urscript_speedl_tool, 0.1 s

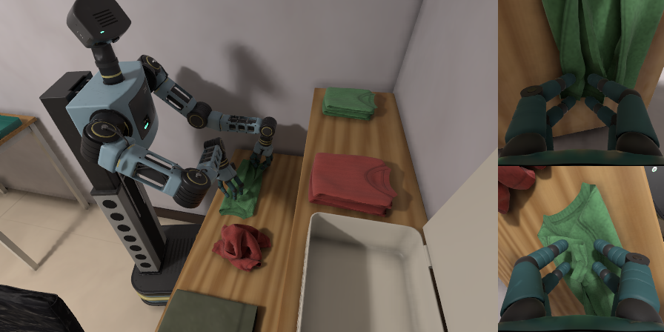R -104 874 788, 28 92 -28, -68 40 62, 33, tips 18 -24 131, 19 25 131, -19 25 131, -19 -24 131. L 12 895 992, -18 98 4, -93 -18 31, 15, tips 18 16 130, 19 -15 131, -19 -15 130, -19 14 130. Base. Camera 921, -3 67 74, 100 5 0

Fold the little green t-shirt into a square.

speedl(in_tool([0.000, 0.000, 0.000, 0.00, 0.00, 0.00]), a=5) # right
rq_move(181) # right
set_thumb([0.000, 0.000, 0.000]) # right
set_index([0.000, 0.000, 0.000]) # right
set_middle([0.000, 0.000, 0.000]) # right
set_ring([0.000, 0.000, 0.000]) # right
speedl(in_tool([0.003, 0.027, 0.003, -0.07, 0.00, -0.02]), a=5) # left
rq_move(219) # left
set_thumb([0.000, 0.000, 0.000]) # left
set_index([0.000, -0.011, 0.003]) # left
set_middle([0.000, 0.000, 0.000]) # left
set_ring([0.000, 0.000, 0.000]) # left
set_base([0.000, 0.000, 0.00])
